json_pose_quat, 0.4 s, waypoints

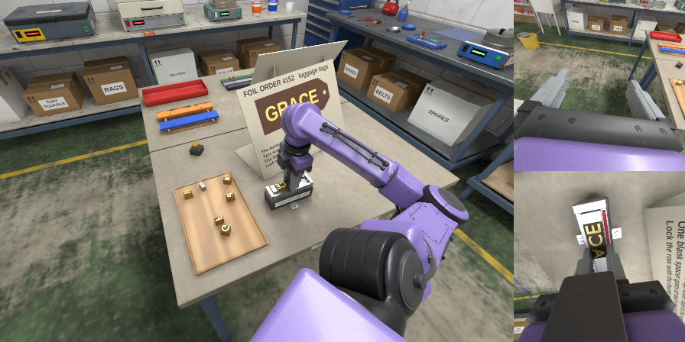R 321 -480 945, 0 1 -100, 90 -44 0, 24. L 421 333 1236, 89 -29 -34, -35 -93 -12, 94. Base. Head -50 46. Camera 101 -63 1457, 45 -54 -71, -77 -64 0
{"right": {"position": [0.321, -0.480, 0.945], "rotation": [0.003, -0.847, -0.531, -0.002], "gripper": 0.024}, "left": {"position": [0.421, 0.333, 1.236], "rotation": [0.053, 0.799, -0.179, 0.571], "gripper": 0.094}, "base": [0.000, 0.000, 0.000], "head": [-0.872, 0.794]}

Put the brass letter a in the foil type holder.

{"right": {"position": [0.321, -0.479, 0.945], "gripper": 0.037}, "left": {"position": [0.422, 0.333, 1.236]}}
